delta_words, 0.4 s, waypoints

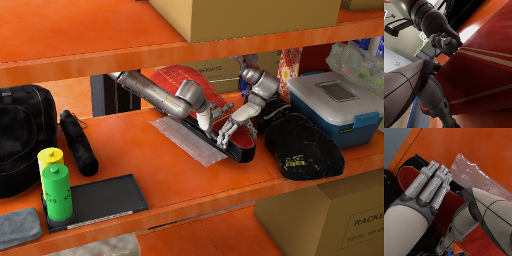R 179 949 1493, 78 26 56, -22 96 -15, 104, tips 9 -10 133, 25 123 129, 6 126 132, -12 123 129. L 215 989 1423, 4 98 -18, 84 7 54, 104, tips 7 23 126, 25 -127 126, 7 -127 126, -11 -128 122. Base. Camera 1064, 3 55 83, 100 -5 0

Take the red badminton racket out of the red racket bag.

R left 19 up 7 near 13 tipnear 1 tipleft 2t500500500i500498501m501497502r500500500 L left 1 tipaway 0t499502499i500500500m500499500r500500500 B500500500
